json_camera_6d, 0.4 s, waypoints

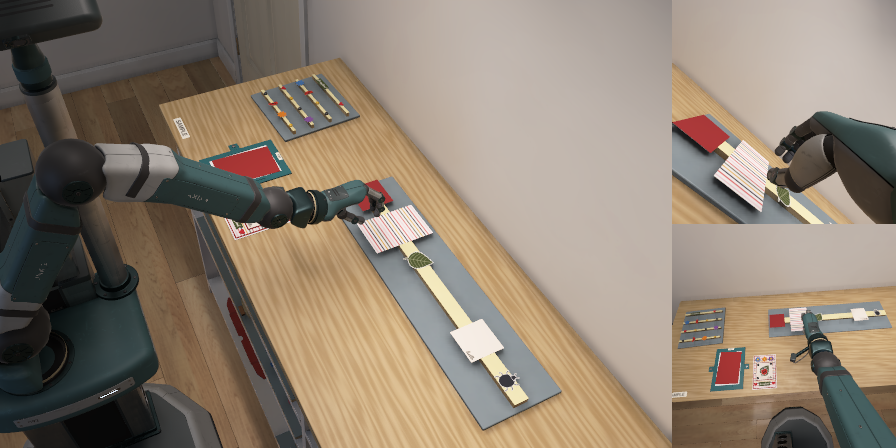R 63 -21 1331, 47 43 77, 77 -62 -13, 19, tips 15 30 124, 21 64 125, 4 64 125. Base. Camera 1063, 0 -68 -73
{"arm": {"position": [0.063, -0.021, 1.331], "rotation": [-0.422, -0.659, 0.623, 0.775, -0.619, -0.129], "gripper": 0.019, "thumb": [0.015, 0.030, 0.124], "index": [0.021, 0.064, 0.125], "middle": [0.004, 0.064, 0.125]}, "base": [0.000, 0.000, 0.000]}

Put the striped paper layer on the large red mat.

{"arm": {"position": [0.060, 0.018, 1.382], "rotation": [-0.427, -0.656, 0.622, 0.631, -0.709, -0.315], "gripper": 0.020, "thumb": [0.015, 0.030, 0.124], "index": [0.021, 0.064, 0.125], "middle": [0.004, 0.064, 0.125]}, "base": [0.000, 0.000, 0.000]}
